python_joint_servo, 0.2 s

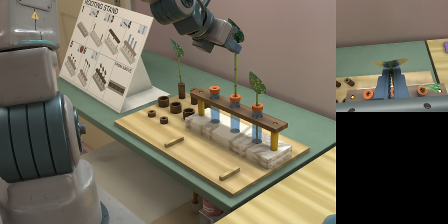R joints -63 29 -50 123 -2 -12 29, 615 144 265, 79 -1 -61, -2 -100 0, 5. Torso joints 568. Camera -136 -553 624, 55 70 -45, 77 -64 -7
arm.servo_j([-1.091, 0.502, -0.870, 2.150, -0.034, -0.201, 0.511])
arm.gripper.move(0.005)
torso.move(0.568)

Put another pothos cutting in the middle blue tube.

arm.servo_j([-1.073, 0.550, -0.853, 2.159, -0.072, -0.249, 0.577])
arm.gripper.move(0.006)
